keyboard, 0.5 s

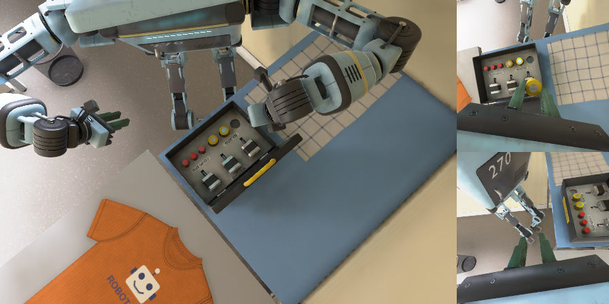R -356 844 392, 45 72 53, 76 -1 -64, 25. L 26 802 363, -25 93 27, 94 17 29, 28. Base. Camera 1829, -7 94 32, 100 7 0

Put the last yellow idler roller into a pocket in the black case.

L> a52 f82 w47 k1 e26 l7 x28
